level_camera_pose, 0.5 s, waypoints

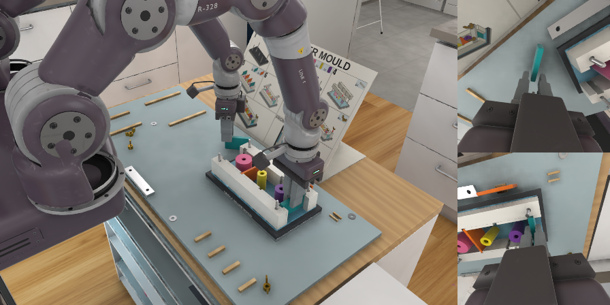R 135 609 638, -1 100 1, 59 1 -81, 9. L -5 629 907, 0 100 0, -12 0 -99, 21. Base. Camera 687, 0 61 80, 100 0 0
R534652409499600501559501419009 L499657477500600500488500401021 B500500500

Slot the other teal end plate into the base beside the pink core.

R534654409499600501559501419000 L498657477500600500487500401001
